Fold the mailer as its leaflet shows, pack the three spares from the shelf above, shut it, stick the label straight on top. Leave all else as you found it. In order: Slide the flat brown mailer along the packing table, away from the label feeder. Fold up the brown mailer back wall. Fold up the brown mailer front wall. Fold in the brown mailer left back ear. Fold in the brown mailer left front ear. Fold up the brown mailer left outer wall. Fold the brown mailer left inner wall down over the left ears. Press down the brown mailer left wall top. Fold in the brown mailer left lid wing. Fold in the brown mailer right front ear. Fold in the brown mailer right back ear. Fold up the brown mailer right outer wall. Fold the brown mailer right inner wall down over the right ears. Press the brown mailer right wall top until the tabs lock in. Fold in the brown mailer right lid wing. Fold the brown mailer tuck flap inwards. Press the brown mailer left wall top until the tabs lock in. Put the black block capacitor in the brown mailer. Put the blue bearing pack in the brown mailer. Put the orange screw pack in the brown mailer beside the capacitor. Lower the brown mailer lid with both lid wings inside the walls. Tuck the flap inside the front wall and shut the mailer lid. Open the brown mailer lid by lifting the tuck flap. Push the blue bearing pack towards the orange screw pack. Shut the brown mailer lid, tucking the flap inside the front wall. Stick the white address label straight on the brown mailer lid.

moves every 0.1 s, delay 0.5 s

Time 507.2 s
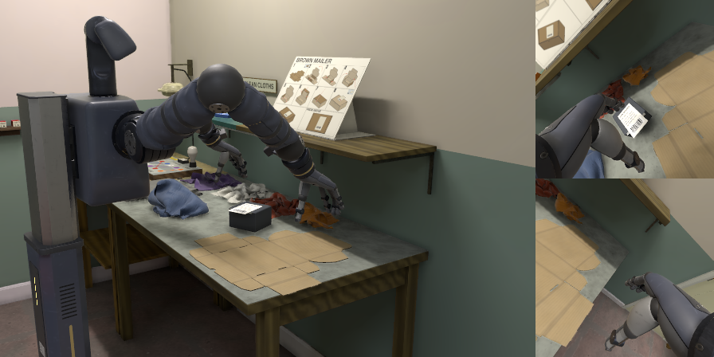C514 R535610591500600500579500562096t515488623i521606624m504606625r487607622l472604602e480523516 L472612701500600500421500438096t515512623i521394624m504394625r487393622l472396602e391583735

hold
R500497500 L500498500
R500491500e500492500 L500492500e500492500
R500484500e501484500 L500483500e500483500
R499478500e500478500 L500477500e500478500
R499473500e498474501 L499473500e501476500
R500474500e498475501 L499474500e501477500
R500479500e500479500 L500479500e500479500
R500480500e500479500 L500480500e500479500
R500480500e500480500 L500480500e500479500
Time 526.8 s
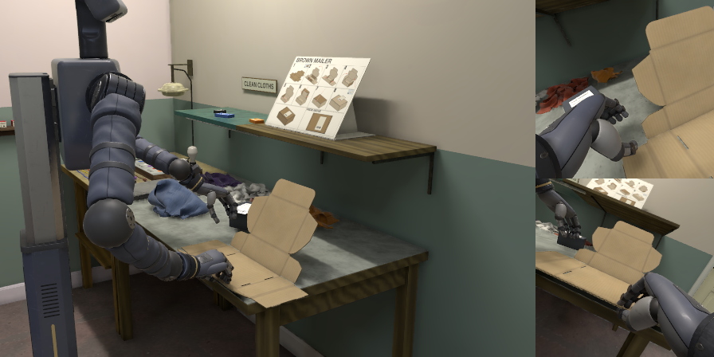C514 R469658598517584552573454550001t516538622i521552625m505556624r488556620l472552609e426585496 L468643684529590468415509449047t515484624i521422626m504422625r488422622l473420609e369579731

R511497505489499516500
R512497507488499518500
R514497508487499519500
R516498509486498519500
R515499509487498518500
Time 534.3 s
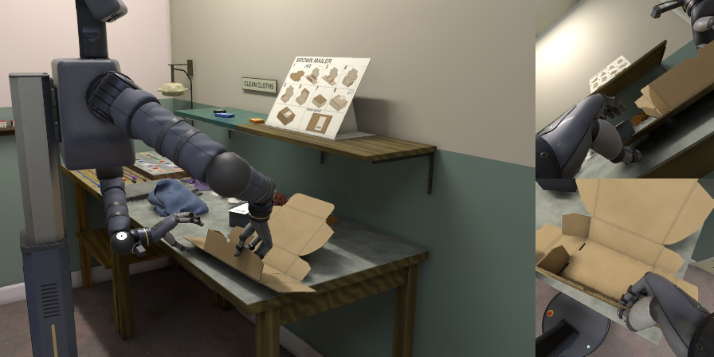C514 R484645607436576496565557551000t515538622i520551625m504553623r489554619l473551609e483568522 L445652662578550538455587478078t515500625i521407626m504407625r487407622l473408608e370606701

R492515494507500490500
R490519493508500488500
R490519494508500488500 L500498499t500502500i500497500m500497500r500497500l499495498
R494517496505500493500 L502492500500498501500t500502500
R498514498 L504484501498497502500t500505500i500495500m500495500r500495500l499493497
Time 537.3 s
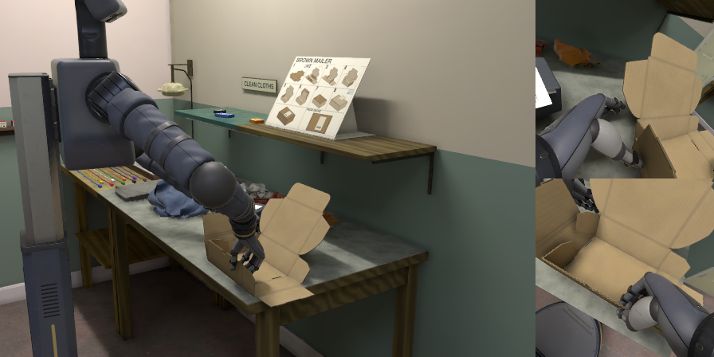C514 R482655606453588508574534557000t516538623i520551625m505552622r489554619l473551609e476571514 L492652672531553421409493460094t514508624i522399626m504399625r487399622l472399604e389587723

L473481478502497508500t503500500i499500500e501463524
L467477479501491509500e499458525
L469477482500489509500
L480487490500492506500t503501500
L493496496
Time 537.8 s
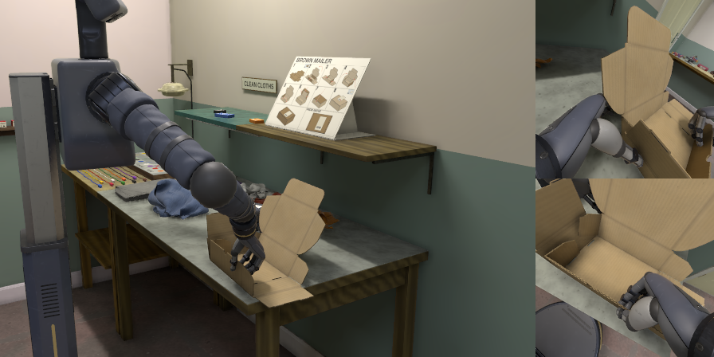C514 R482655606453588508574534557000t516538623i520551625m505551622r489554619l473551609e476571514 L490648663499555417401489493092t515506625i521399626m504399625r487399622l472399604e403578725

Li501501500
L501500499499500501500
Lt501500500i501502500
L500501499499498500500
L500502496497490499500
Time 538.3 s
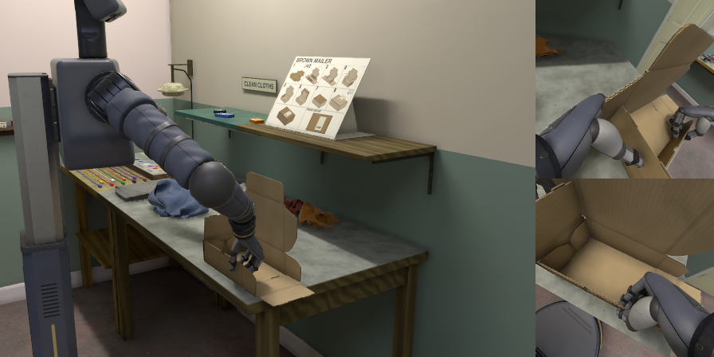C514 R481655605453588508574534558000t516537623i520550625m505552622r489554619l473551609e476571514 L478640657505556418404478480094t516507625i520398625m504399625r487399622l472399604e402563734

L500503493495480498500t500500499e468535494
L499504492494475498500e457549486
L498506492495474498500i500499500e454554476
L499509491501474497500e459554467
L500512491507475497500t502498501e470549461
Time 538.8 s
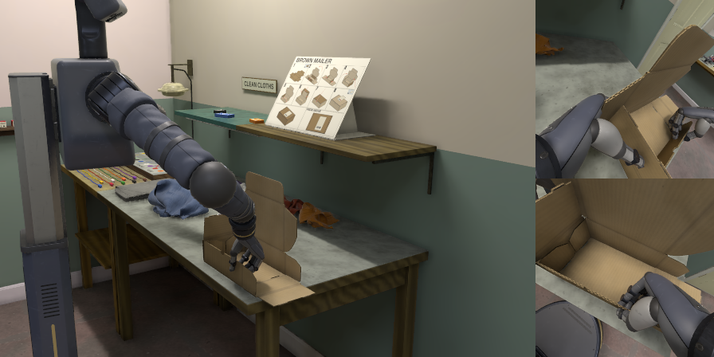C514 R481655605453588508574535558000t516537623i520550625m505552622r489554619l473551609e476571514 L478640656510554416406478475094t516508624i521399625m504399625r487399622l472399604e400566733

L500512494509475500500t503498501e483539463
L500511497508475503500e494530466
L499509500507475507500t500496502e502524469
L497507503506475510500e507521470
L496505504505475511500t498495501e510520469
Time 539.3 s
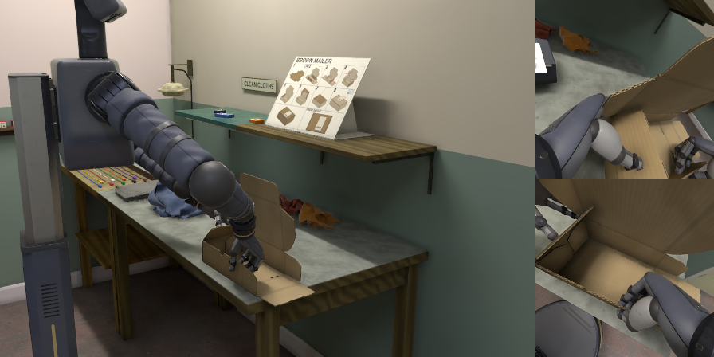C514 R481655605453588508574535558000t515537623i520550625m505552622r489554619l473551609e476571514 L479643653548551429424482437096t515510623i521399625m504399625r488397622l472399604e380591721

L497504503504475511500i500501500r500502500l500501501e512519467
L497504502502478511500t498487502i499506501m500503500r500506500l500504502e513516469
L497504501500481511500t498477503i499512502m500507500r500504500l500503502e512512473
L498504500499484510500t499463501i499519502m500511500
L498504499498485509500t499464499i500518501m500510500r500503500l500503501
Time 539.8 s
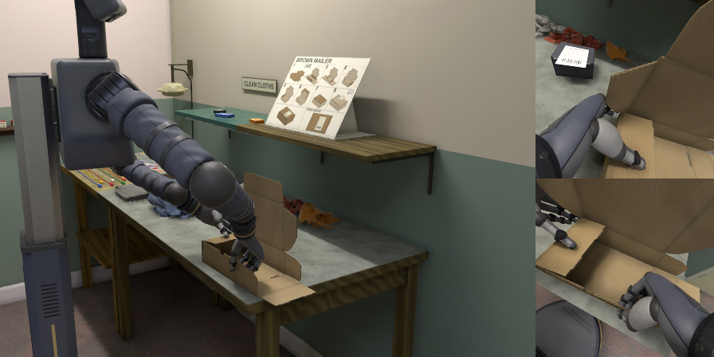C514 R481655605453588508574535558000t515537623i520550625m505552622r489554619l473551609e476571514 L478646655565565461461484409096t518510624i521399625m504399625r487398622l472399604e380603706

L497504499498485509500t499471496i500513499m500508500
L497505499498485509500t498480494i500510498m500510500r500505500l500502501
L498505500498487508500t495521498i501491498m500502500r500507500l500503501
L500504500498489507500t495520499i501498499m500508500r500515500l499507501
L501505500499490506500t494531499i501489499m500497500r500504500l500502501
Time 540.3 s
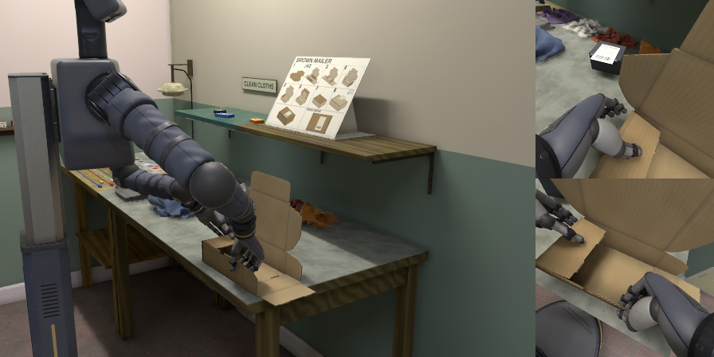C514 R481655605453588508574535558000t515537623i520550625m505552622r489554619l473551609e476571514 L476648655561576480496478403054t519482627i520417627m504409625r488403622l473405607e386609692

L502504499500491504500t495518498i500497500m500499500r500502500l500502500e511501487
L503504498500491504500t496513498r500497500l500499500e511500489
L504504498499492504500t499499500i500502500m500502500r500502500l500504500
L504504499500492504500t501493502m500502500l499500499
L504505500501492504500t502486502i500505500m500505500r500505500l499499499
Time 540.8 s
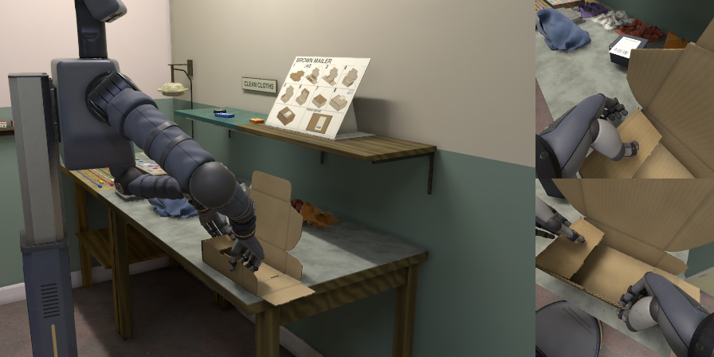C514 R481655605453588508574534558000t515537623i520550625m505552622r489554619l473551609e476571514 L475649654555583490521475405059t515492624i521418625m504418625r488417622l472413609e390612682

L506508501502493504500t502493502i500502500m500501500l499500498
L507510502504494505500t502484501i499508500m500504500r500505500l499502498
L507512503505495505500t501489501i500505500r500505500l499504498
L507513503506496505500t501493500i500503500r500505500l500503499
L506515504507496506500t501495500i500503500m500503500r500506500l500505500e519493493
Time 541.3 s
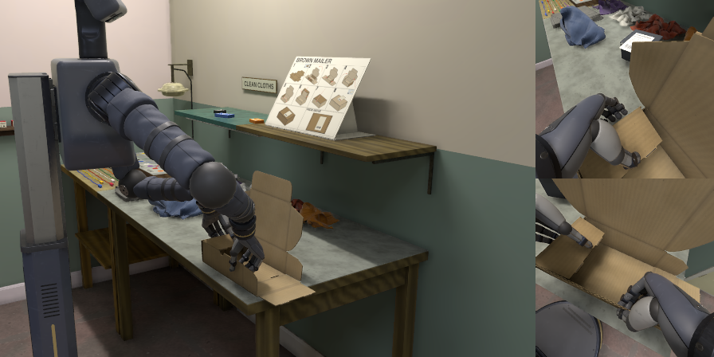C514 R481655605453588508574534558000t515537623i520550625m505552622r489554619l473551609e476571514 L476651654550587498537477410067t514499624i521417625m504417625r488416622l473417611e396612675

L505516503508496506500t500495499m500504499r500505500l500505500e522491496
L504511502506498504500t500494499i500504499m500504499r500505500l500505500e517493499
L502505501503500503500t500494499i500504499m500504499r500504500l500504500e510495501
L502502501502500502500t500494499i500504499m500504500r500504500l500504500e507496502
Li500504500m500504500r500504500e506497502
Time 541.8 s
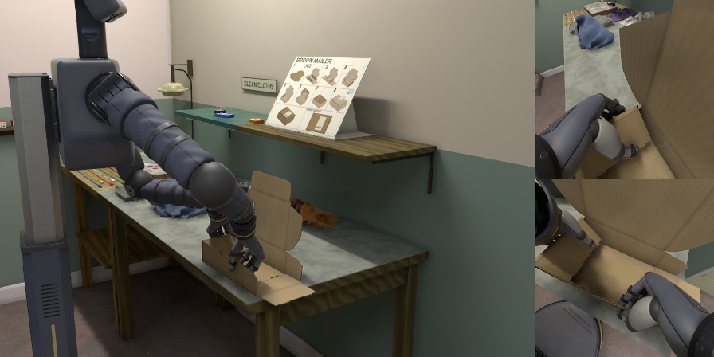C514 R481655605453588508574534558000t515537623i520550625m505552622r489554619l473551609e476571514 L479657655541590511546489412052t515489625i521423625m504421625r488424622l472422609e404609669

L501501500501500501500t500494500r500504500l500503500
L501501500502500501500i500503500m500503500r500504500l500503500e500500495
L501501500502500501500t501494500i500503500r500503500l500503500e500501494
L501501500502500501500t501493499i500505500m500503500r500503500l500503500
L502501501502500501500t501492499i500506500m500503500
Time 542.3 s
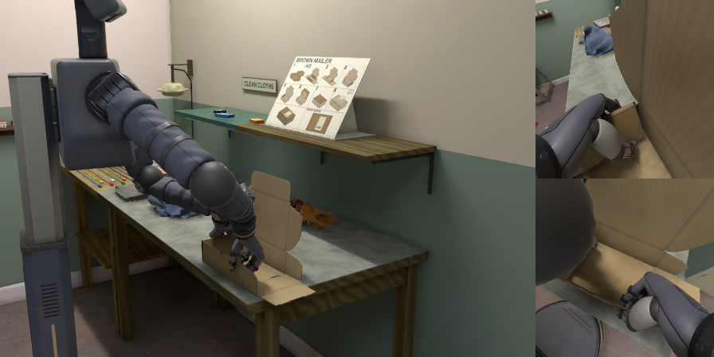C514 R481655605453588508574534558000t515537623i520550625m505552622r489554619l473551609e476571514 L479660656537591518549498413040t515484624i521429624m504428624r488431622l472429609e410607669

L502501500502500501500t501490499i500507499m500504500r500503500l500503500
L501501500502500501500t500490499i500508499m500504500r500502499
Lt500489498i500509498m500504500r500503499l500503500
L501500500497500498500t500489498i499511498m500505499r500503499l500503500
L501499501492500496500t501489498i499512497m500506499l500503500
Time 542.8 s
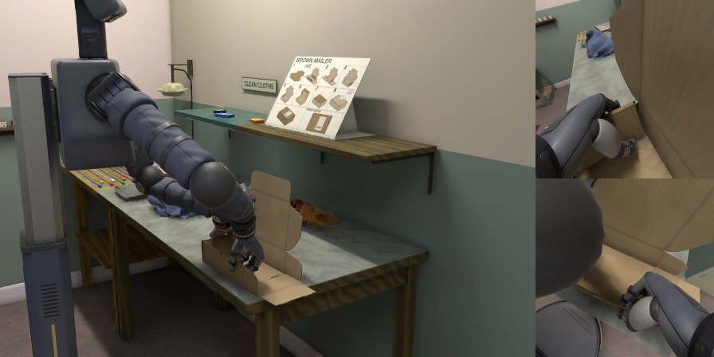C514 R481655605453588508574534558000t515537623i520550625m505552622r489554619l473551609e476571514 L479660656535591521549502413034t515480624i521431625m504432624r488435622l472433609e411606667

L500499502489500494500t501490498i499513497m500506499r500503499l500503500
L500499501488501493500t501490497i500513496m500507498r500503499l500503500
L500499500488501494500t500489497i500513496m500507498r500503499l501503500
L500498500489500494500t500489497i500513496m500507498
L500498499489500493500t500489497i499513496m501507498r500503500l500502500
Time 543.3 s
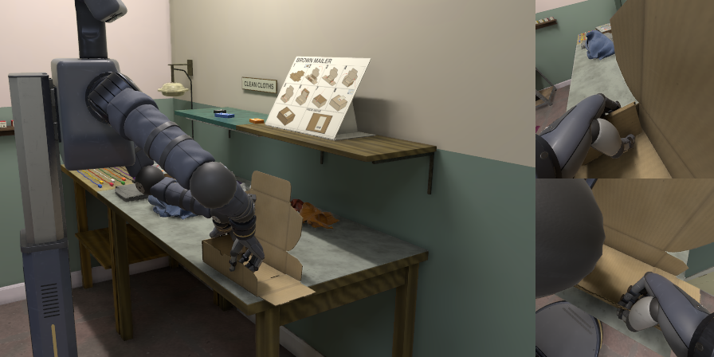C514 R481655605453588508574534558000t515537623i520550625m505552622r489554619l473551609e476571514 L479660657536591519549498413021t515472623i521435625m504436625r488437621l472437609e409607669

L500498499488500493500t501488497i499514496m501508498l500502500
L500498499488501494500t502487496i499515495m501509497r501503499l500502500
L500498499490501494500t502485495i499515495m500510497r501505499l500503500e487501512
L501499497498500499500t502484494i499515494m500510496
L502500495507500505500t502485495i499515495m500511496l500502500
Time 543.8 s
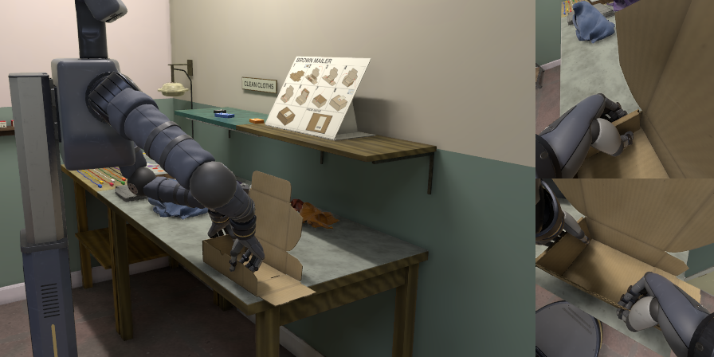C514 R481655605453588508574535558000t515537623i520550625m505552622r489554619l473551609e476571514 L479659658547588500547475415013t515467622i521440625m504439625r487439621l473441609e401610676

L503500494512501507500t503483494i499515494r500504499
L503500495513501507500t503482494i499517494m500511496l500502500
L502500496508500504500t503481493i499518493r500504499
Lt503480492i499520492m501512495l500502500
Lt503479491i499520491
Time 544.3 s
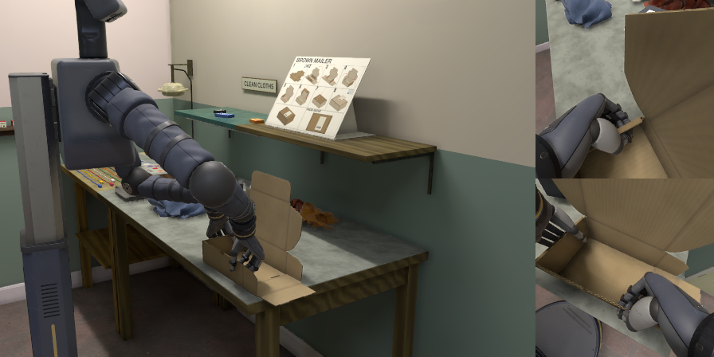C514 R481655605453588508574534557000t515537623i520550625m505552622r489554619l473551609e476571514 L478659658549587495546469417006t515464622i521443624m504442625r488442621l472445609e398610678

Lt503478490r500504499
Lt502482493i502516493m500509496r500503499
L502500498501501501500t499493498i496506498m500503499r500501500
L501499499504502502500t498500500i494499500m499498500r500498500l500499500
L501500500505502502500t498501500i496498500m500497500r500497500l500497500
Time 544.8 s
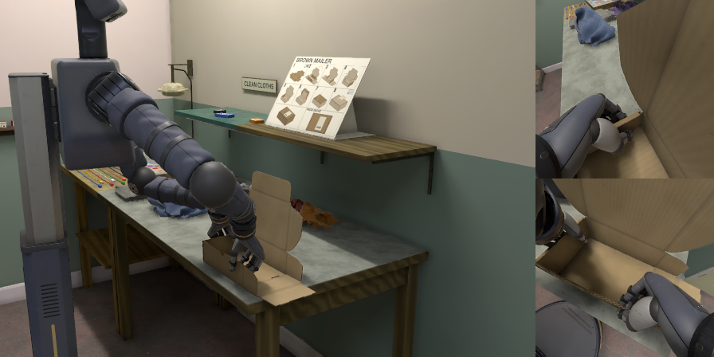C514 R481655605453588508574534557000t515537623i520550625m505552622r489554619l473551609e476571514 L478659658544590506548483414004t516463623i521444625m504444625r488444621l472447609e403609674

L501500501505502502500t499499500i498501500m500500499r500499500l500499500
L500500503505502502500t499500500i499500500m500499500r500499500l500499500
L500500504506502502500t500502499i499497499m500497500r500496500l500496500
L501500503509505502500t500503499i498495499m500495500
L502499503514509503500i499497499m500497500
